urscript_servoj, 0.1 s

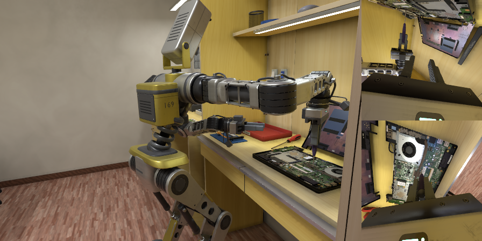R joints 91 108 -87 116 92 -94 -92, 265 -488 126, 0 0 -100, -98 -18 0, 13. L joints 33 -3 -90 108 -35 -42 63, 260 -273 140, 46 -89 0, 89 46 0, 36. Torso joints 311. Base. Camera -572 -837 399, 58 78 -22, 80 -60 -5
servoj([1.5856, 1.8815, -1.5157, 2.0288, 1.6010, -1.6337, -1.5986]) # right
rq_move(224) # right
servoj([0.5712, -0.0546, -1.5648, 1.8921, -0.6030, -0.7415, 1.0919]) # left
rq_move(172) # left
set_torso([0.311])
set_base([0.000, 0.000, 0.0000])

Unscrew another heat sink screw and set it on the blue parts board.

servoj([1.6033, 1.8815, -1.5414, 2.0298, 1.5923, -1.6292, -2.1220]) # right
rq_move(254) # right
servoj([0.5725, -0.0547, -1.5666, 1.8891, -0.6051, -0.7408, 1.0962]) # left
